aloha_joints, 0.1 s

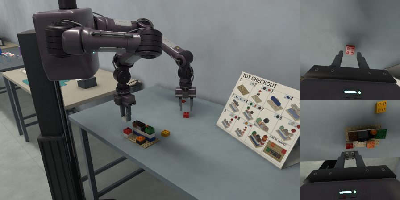R joints 85 2 -115 117 -69 -16 -19, 241 16 113, 0 0 -100, 67 -74 0, 30. L joints 82 26 -118 65 -58 6 32, 557 207 52, 0 0 -100, 98 -20 0, 44. Torso joints 871. Base. Camera 376 -1151 658, -1 93 -37, 100 -1 -7
[1.438, 0.448, -2.068, 1.135, -1.010, 0.112, 0.552, 0.40, 1.489, 0.038, -2.014, 2.050, -1.206, -0.275, -0.328, 0.28, 0.871, 0.000, 0.000, 0.000]

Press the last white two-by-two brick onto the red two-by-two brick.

[1.401, 0.420, -2.079, 1.078, -0.982, 0.120, 0.519, 0.40, 1.447, 0.027, -2.057, 1.999, -1.168, -0.311, -0.368, 0.00, 0.871, 0.000, 0.000, 0.000]
